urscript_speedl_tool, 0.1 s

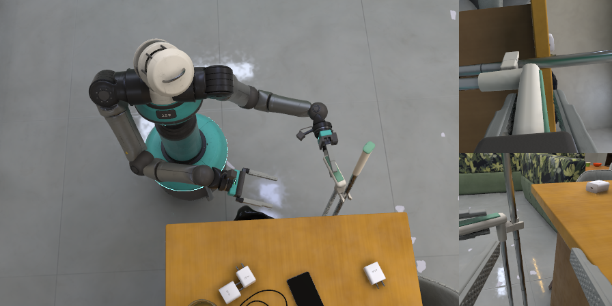R 64 1662 503, 95 25 -18, -20 8 -98, 80. L 280 1727 594, 17 0 -99, 0 -100 0, 40. Camera 2473, -4 93 36, 100 4 0

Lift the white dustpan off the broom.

speedl(in_tool([0.000, 0.000, 0.000, 0.00, 0.00, 0.00]), a=5) # right
rq_move(0) # right
speedl(in_tool([0.000, 0.000, 0.000, 0.00, 0.00, 0.00]), a=5) # left
rq_move(255) # left
